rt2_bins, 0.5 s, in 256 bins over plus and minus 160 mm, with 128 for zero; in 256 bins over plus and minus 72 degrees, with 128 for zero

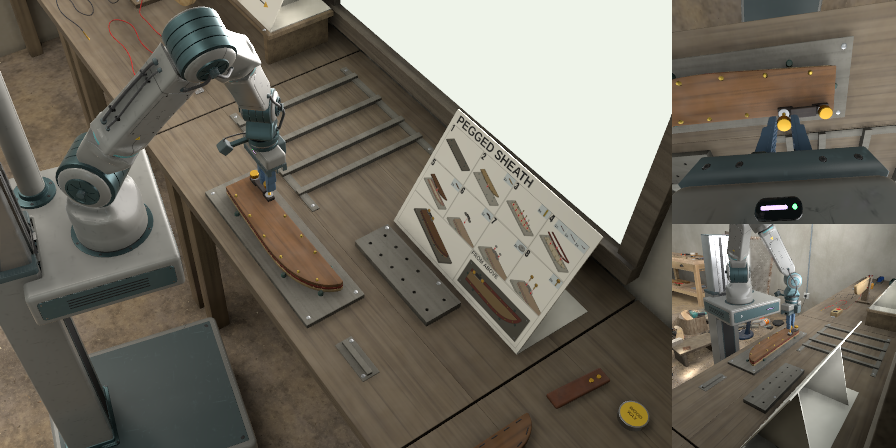R 405 56 888, 0 0 -100, -19 98 0, 19. Base. Camera 106 -1191 2190, 23 62 -75, 94 -35 -1

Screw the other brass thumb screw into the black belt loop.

0 128 128 120 128 128 128 255 128 128 128
